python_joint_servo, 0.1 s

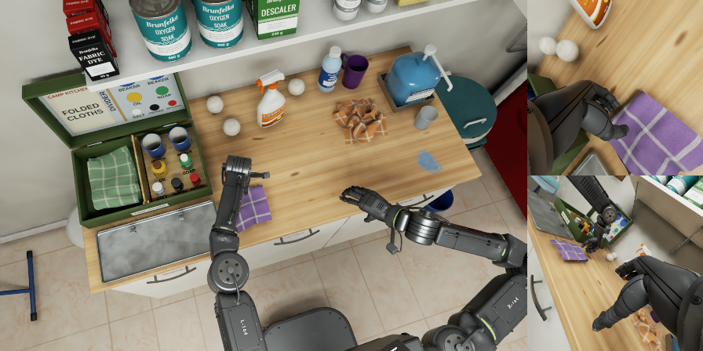R joints 82 77 -75 137 61 -45 38, 464 -175 1073, 30 20 -93, 78 51 36, 81, tips 13 -11 103, 18 89 104, 4 89 105, -11 90 102, -23 88 86. L joints 91 7 -103 34 98 -71 16, 665 100 947, -41 8 -91, -89 18 42, 34, tips 13 -16 104, 17 -63 105, 3 -63 105, -10 -62 103, -24 -65 92. Torso joints 720. Base. Camera 265 172 2077, 35 -12 -93, -30 -95 1
right.servo_j([1.423, 1.346, -1.311, 2.384, 1.073, -0.792, 0.670])
right.gripper.move(0.081)
right.move_thumb(0.013, -0.011, 0.103)
right.move_index(0.018, 0.089, 0.104)
right.move_middle(0.004, 0.089, 0.105)
right.move_ring(-0.011, 0.090, 0.102)
right.move_little(-0.023, 0.088, 0.086)
left.servo_j([1.587, 0.125, -1.802, 0.600, 1.713, -1.247, 0.281])
left.gripper.move(0.034)
left.move_thumb(0.013, -0.016, 0.104)
left.move_index(0.017, -0.063, 0.105)
left.move_middle(0.003, -0.063, 0.105)
left.move_ring(-0.010, -0.062, 0.103)
left.move_little(-0.024, -0.065, 0.092)
torso.move(0.720)
base.move(0.000, 0.000, 0.000)

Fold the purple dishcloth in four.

right.servo_j([1.424, 1.329, -1.314, 2.373, 1.072, -0.804, 0.669])
right.move_thumb(0.013, -0.003, 0.105)
right.move_index(0.018, 0.086, 0.105)
right.move_middle(0.004, 0.086, 0.105)
right.move_ring(-0.011, 0.087, 0.102)
right.move_little(-0.023, 0.086, 0.087)
left.servo_j([1.614, 0.203, -1.809, 0.751, 1.690, -1.208, 0.358])
left.gripper.move(0.038)
left.move_thumb(0.013, -0.013, 0.104)
left.move_index(0.017, -0.066, 0.105)
left.move_middle(0.003, -0.066, 0.105)
left.move_ring(-0.010, -0.065, 0.103)
left.move_little(-0.023, -0.068, 0.092)
